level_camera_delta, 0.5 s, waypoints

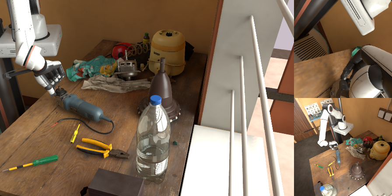R -396 686 1029, 27 96 8, -26 -1 97, 0, tips 24 56 155, 26 77 158, 9 61 105, -14 57 93, -30 55 84. Base. Camera 1511, 2 56 83, 100 -3 0

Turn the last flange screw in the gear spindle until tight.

R500498498499555499500t501506497i501493496m500499491r500501492l501501493 B500500500
